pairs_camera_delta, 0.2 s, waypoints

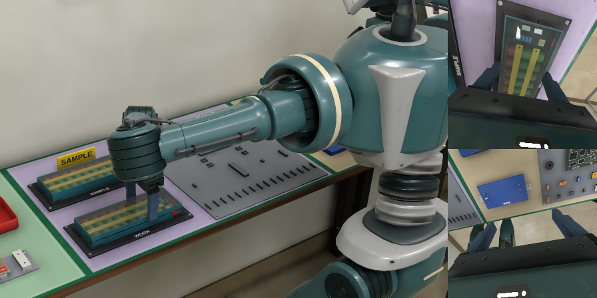R 405 -226 1793, -4 86 52, 80 -28 52, 110. L -180 121 1524, -5 86 51, 59 44 -68, 81. Base. Camera 934, 5 -86 -52

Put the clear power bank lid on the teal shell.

R: position x=+0 y=+0 z=+0 | L: position x=+0 y=+2 z=+1 rotation rx=+0.0 ry=+0.0 rz=+0.1 grip=-6 | base forward=+0 left=+0 turn_left=+0.0
